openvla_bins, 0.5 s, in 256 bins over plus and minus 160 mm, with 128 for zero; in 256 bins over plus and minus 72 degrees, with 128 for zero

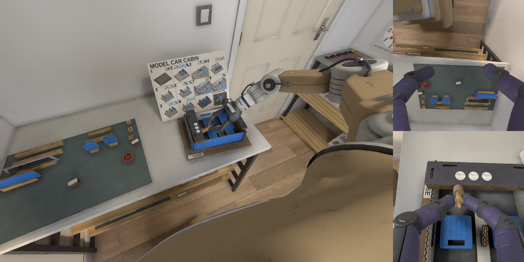R 62 -20 686, -74 54 41, -23 -77 59, 8, tips 0 -12 146, 0 13 147. L -340 162 58, -1 62 78, -87 38 -31, 60, tips 0 39 146, 0 -38 146. Base. Head -31 52. Camera 650, 0 -62 -78

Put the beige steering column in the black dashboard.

122 132 130 128 128 128 0 128 128 128 128 128 128 128 128 128 128 128 128 122 128 128 128 128 128 128 128 128 128 128 128
